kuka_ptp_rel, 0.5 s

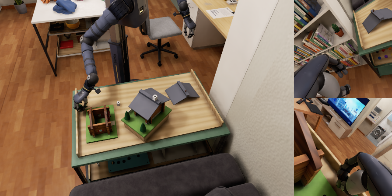R joints -47 15 51 96 -2 -62 88, -2 -688 66, -1 -17 -99, -45 -88 15, 11, tips 15 34 124, 24 60 125, 7 60 125, -10 42 59, -22 41 54. L joints 52 73 -79 130 42 -47 39, 419 220 217, 0 0 -100, -86 51 0, 24, tips 15 -27 124, 24 -66 125, 6 -66 125, -10 -40 66, -21 -39 60. Torso joints 794. Base. Camera 762 -1305 1144, -28 61 -74, 91 42 -1

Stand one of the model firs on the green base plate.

R: PTP_REL {A1 -0.61, A2 -0.04, A3 0.69, A4 1.47, A5 0.76, A6 -1.07, A7 -0.58}
R: GRIP(0.0)
L: GRIP(24.0)
